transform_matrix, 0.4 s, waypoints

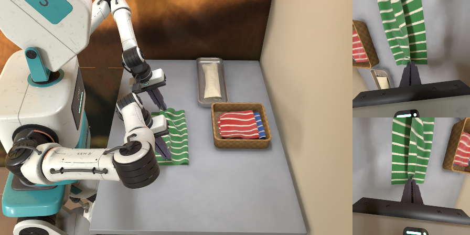R 404 -61 42, 40 2 -92, 91 -10 39, 3. L 410 184 43, 37 3 -93, -93 10 -37, 2. Base. Camera 357 -829 938, 8 72 -68, 99 -10 0
right matrix: 0.080 0.913 0.399 0.404 0.995 -0.098 0.025 -0.061 0.062 0.395 -0.917 0.042; gripper: 0.003
left matrix: -0.085 -0.925 0.370 0.410 -0.994 0.103 0.029 0.184 -0.065 -0.366 -0.928 0.043; gripper: 0.002
base: 0.000 0.000 0.000

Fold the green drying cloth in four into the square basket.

right matrix: 0.078 0.901 0.426 0.386 0.995 -0.097 0.023 -0.059 0.062 0.422 -0.905 0.030; gripper: 0.002
left matrix: -0.085 -0.928 0.364 0.387 -0.994 0.103 0.030 0.187 -0.065 -0.359 -0.931 0.027; gripper: 0.000
